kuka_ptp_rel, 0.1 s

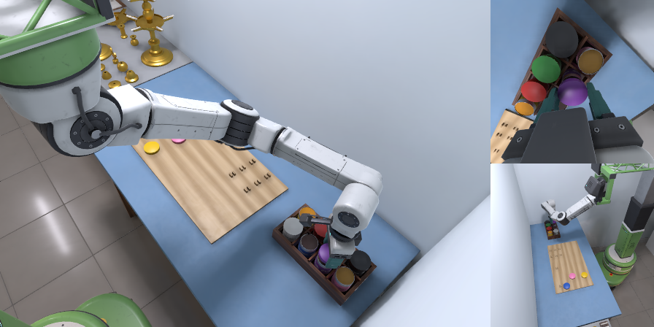R joints -5 56 85 79 -56 -88 -30, 701 -336 114, 0 0 -100, -69 -73 0, 55. Torso joints 554. Base. Camera 279 -462 935, 42 47 -78, 77 -64 3

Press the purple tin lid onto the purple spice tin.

PTP_REL {A1 0.16, A2 0.00, A3 -0.05, A4 -0.18, A5 0.00, A6 0.06, A7 0.02}
GRIP(44.9)
